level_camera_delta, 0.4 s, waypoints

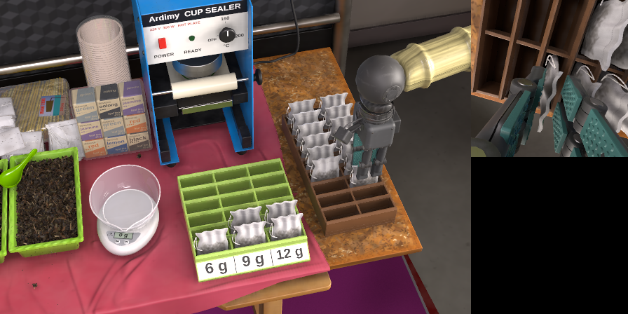R 238 1187 1038, 0 100 0, -24 0 97, 20. Base. Camera 1274, -2 74 67, 100 2 0

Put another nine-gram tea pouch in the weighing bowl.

R500512500500500500500
